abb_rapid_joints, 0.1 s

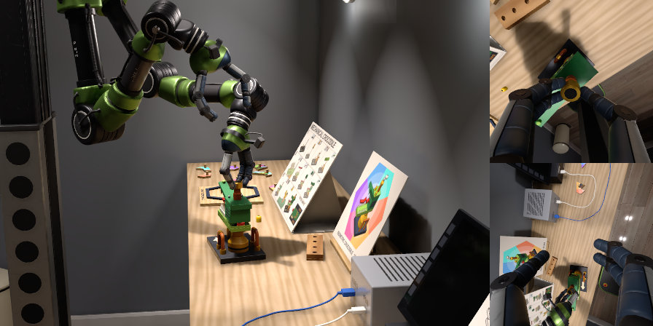R joints 46 1 140 37 -92 133, 423 -465 444, 33 -23 -91, -93 -26 -27, 65, tips 0 -42 145, 12 41 147, -12 41 146. L joints -42 30 62 39 -93 90, 459 -207 207, 1 0 -100, -68 -73 -1, 20, tips 0 20 144, 12 -17 146, -12 -18 146. Torso joints 817. Base. Camera 327 -1887 650, 9 97 -23, 100 -9 -1
T_ROB_R: MoveAbsJ [46.0,1.5,140.1,37.3,-92.3,132.9], vmax, fine, tool0;
T_ROB_R: g_MoveTo 65.4;
T_ROB_R: Set_thumb [0.0,-41.8,145.2];
T_ROB_R: Set_index [11.5,40.9,146.5];
T_ROB_R: Set_middle [-11.5,40.6,146.4];
T_ROB_L: MoveAbsJ [-41.6,30.2,62.3,39.4,-92.6,90.0], vmax, fine, tool0;
T_ROB_L: g_MoveTo 19.6;
T_ROB_L: Set_thumb [0.0,19.6,144.3];
T_ROB_L: Set_index [11.5,-16.7,145.8];
T_ROB_L: Set_middle [-11.5,-17.5,145.7];
Set_torso [817.5];
Set_base [0.0,0.0,0.0];

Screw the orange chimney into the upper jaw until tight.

T_ROB_R: MoveAbsJ [46.0,1.6,140.0,37.3,-92.3,132.9], vmax, fine, tool0;
T_ROB_R: g_MoveTo 65.6;
T_ROB_R: Set_thumb [0.0,-42.1,145.2];
T_ROB_R: Set_index [11.5,41.7,146.5];
T_ROB_R: Set_middle [-11.5,41.1,146.4];
T_ROB_L: MoveAbsJ [-42.2,38.2,48.6,35.3,-106.4,63.4], vmax, fine, tool0;
T_ROB_L: g_MoveTo 5.0;
T_ROB_L: Set_thumb [0.0,4.0,138.6];
T_ROB_L: Set_index [11.5,-6.0,142.3];
T_ROB_L: Set_middle [-11.5,-6.8,142.5];
Set_base [0.0,0.1,0.0];
